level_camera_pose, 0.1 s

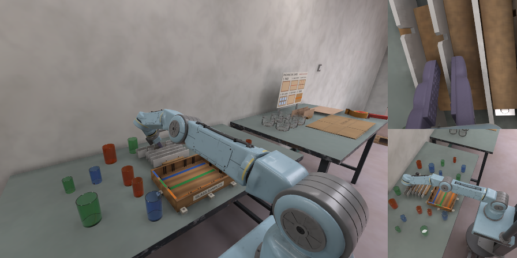R -180 435 868, 30 88 36, 57 13 -81, 13. Base. Camera 476, 0 35 94, 100 -1 0
R455609467530588536557513419013 B500500500

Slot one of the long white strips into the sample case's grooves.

R455609467530588536557513419000
